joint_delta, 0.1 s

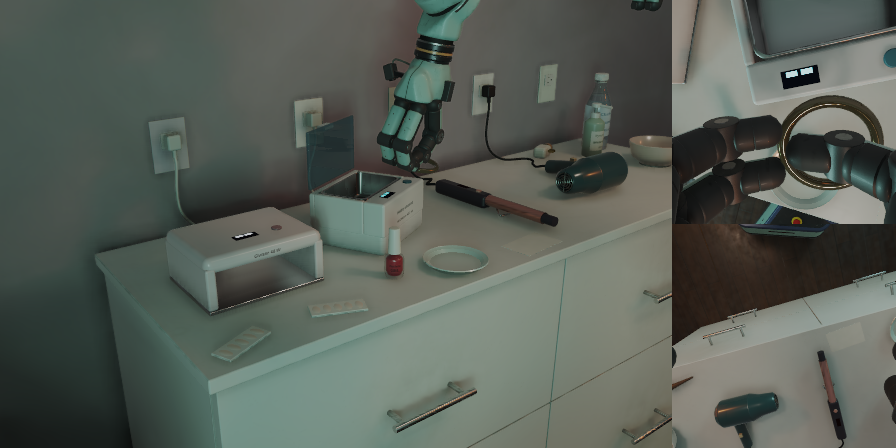R joints -35 32 4 74 -51 106 -82, 531 27 419, 0 0 -100, 0 100 0, 152, tips 0 -92 177, 15 90 178, -15 90 178. L joints 5 36 -10 85 -46 61 115, 660 438 159, 7 19 -98, 61 -79 -10, 1, tips 0 13 159, 15 -10 160, -15 -10 159. Torso joints 517. Camera -333 818 457, 91 -23 -35, -26 -97 -3

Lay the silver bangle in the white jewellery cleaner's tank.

L509542494421505497510499t500488492i500510494m500508496
